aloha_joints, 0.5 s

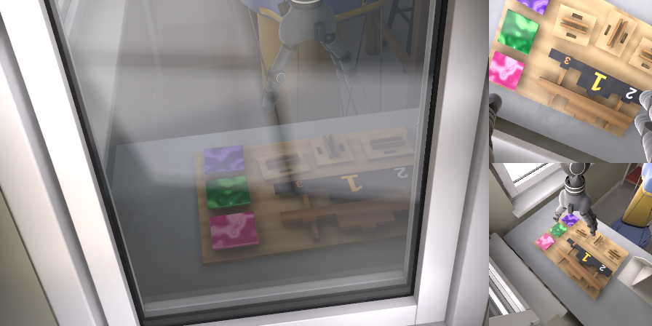R joints -36 138 30 85 -76 38 27, 794 -542 302, 0 0 -100, 0 100 0, 152, tips 0 -92 177, 15 90 178, -15 90 178. Torso joints 566. Base. Camera 1714 -1106 957, -72 32 -61, 46 88 -9
[-0.635, 2.416, 0.531, 1.478, -1.334, 0.668, 0.476, 1.00, 0.000, -0.092, 0.177, 0.015, 0.090, 0.178, -0.015, 0.090, 0.178, 0.566, 0.000, 0.000, 0.000]

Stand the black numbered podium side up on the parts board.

[-0.637, 2.412, 0.529, 1.475, -1.331, 0.666, 0.472, 1.00, 0.000, -0.092, 0.177, 0.015, 0.090, 0.178, -0.015, 0.090, 0.178, 0.566, -0.049, 0.053, 0.189]
